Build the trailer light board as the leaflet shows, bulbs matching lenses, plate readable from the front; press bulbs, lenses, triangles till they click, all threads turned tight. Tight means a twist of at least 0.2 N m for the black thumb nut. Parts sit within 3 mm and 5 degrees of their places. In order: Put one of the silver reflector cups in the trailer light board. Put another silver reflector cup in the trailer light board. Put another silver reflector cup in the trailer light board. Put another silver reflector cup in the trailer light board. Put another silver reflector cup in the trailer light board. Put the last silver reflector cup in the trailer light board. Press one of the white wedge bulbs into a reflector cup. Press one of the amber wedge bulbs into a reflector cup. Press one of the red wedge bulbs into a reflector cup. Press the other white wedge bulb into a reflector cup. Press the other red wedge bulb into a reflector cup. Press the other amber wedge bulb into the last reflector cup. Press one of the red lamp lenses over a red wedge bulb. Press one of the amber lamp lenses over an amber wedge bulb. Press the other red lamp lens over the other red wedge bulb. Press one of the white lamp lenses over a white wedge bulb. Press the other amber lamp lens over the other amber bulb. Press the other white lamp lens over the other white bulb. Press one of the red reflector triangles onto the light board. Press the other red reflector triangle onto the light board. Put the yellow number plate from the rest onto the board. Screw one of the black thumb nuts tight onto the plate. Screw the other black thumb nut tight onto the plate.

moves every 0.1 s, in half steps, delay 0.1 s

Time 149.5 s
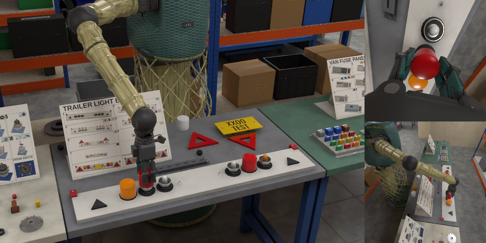C529 R468741583500600501535501406057e406620665

R499528502e503522497
R500526500e503520499
R500528500e507516498
R501526503e504514500
R501526503e503516499
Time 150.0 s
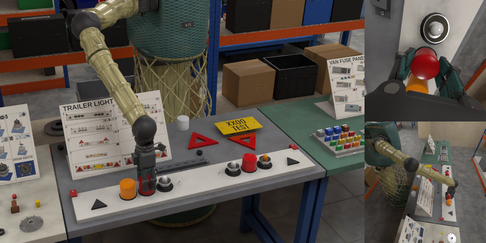C529 R468748583500600501535501406057e409625664

Re503514499
R499526502500500500500
hold
R499526502
R499524502
R499514502
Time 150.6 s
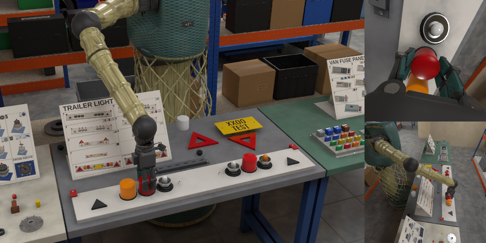C529 R468748583500600499535499406057e408626664

R500502500500500500527
R500500500
hold
R499498502
R499494502
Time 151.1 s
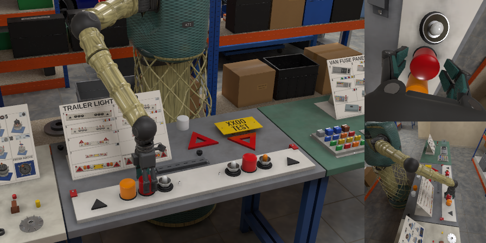C529 R468749582500600499535499406084e408625664

R499480502
R501466503
R506458511
R515454523e484470507
R534458544e484468509
